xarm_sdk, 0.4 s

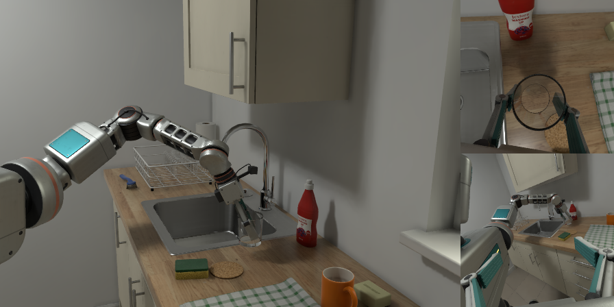R 336 -106 1219, 5 99 -15, 100 -6 -7, 144. L 659 580 1003, 39 19 -90, 44 -90 0, 74. Camera 1118 -639 1562, -39 89 -24, 92 40 0
right.set_servo_cartesian([335.9, -106.2, 1219.2, -154.6, -80.2, 61.6])
right.set_gripper_position(849)
left.set_servo_cartesian([659.3, 580.2, 1002.8, 179.9, -25.9, 26.0])
left.set_gripper_position(439)

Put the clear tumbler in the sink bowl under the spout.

right.set_servo_cartesian([336.1, -106.1, 1219.0, -154.6, -80.1, 61.6])
left.set_servo_cartesian([655.4, 580.0, 1012.5, 180.0, -25.8, 26.0])
left.set_gripper_position(381)
